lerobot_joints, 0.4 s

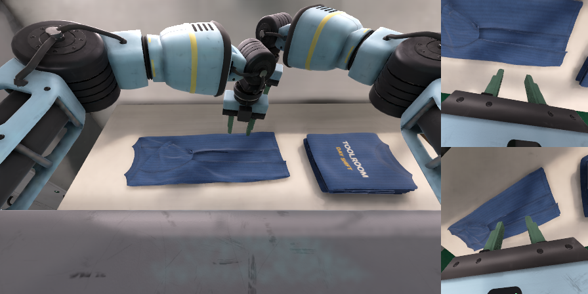R joints 105 14 -103 54 -75 81 52, 598 -122 1064, 2 8 -100, -24 -97 -8, 45. L joints 108 -2 -103 73 -79 84 -113, 454 -58 1052, 1 6 -100, -10 -99 -6, 45. Torso joints 515. Base. Head 0 52. Camera 91 0 1432, 62 0 -79, 0 -100 0
{"right_j1.pos": 105.4, "right_j2.pos": 14.2, "right_j3.pos": -103.1, "right_j4.pos": 54.1, "right_j5.pos": -75.0, "right_j6.pos": 81.4, "right_j7.pos": 52.3, "right_grip.pos": 41, "left_j1.pos": 107.5, "left_j2.pos": -1.9, "left_j3.pos": -102.6, "left_j4.pos": 73.4, "left_j5.pos": -78.9, "left_j6.pos": 83.7, "left_j7.pos": -112.6, "left_grip.pos": 41, "t1.pos": 514.6, "forward.pos": 0.0, "left.pos": 0.0, "turn_left.pos": 0.0, "pan.pos": 0.0, "tilt.pos": 52.0}

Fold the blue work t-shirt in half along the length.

{"right_j1.pos": 105.4, "right_j2.pos": 14.1, "right_j3.pos": -103.1, "right_j4.pos": 54.0, "right_j5.pos": -75.0, "right_j6.pos": 81.4, "right_j7.pos": 52.4, "right_grip.pos": 41, "left_j1.pos": 108.0, "left_j2.pos": -5.1, "left_j3.pos": -101.1, "left_j4.pos": 70.8, "left_j5.pos": -78.4, "left_j6.pos": 85.4, "left_j7.pos": -119.5, "left_grip.pos": 41, "t1.pos": 514.6, "forward.pos": 0.1, "left.pos": 0.1, "turn_left.pos": 0.0, "pan.pos": -0.1, "tilt.pos": 52.0}
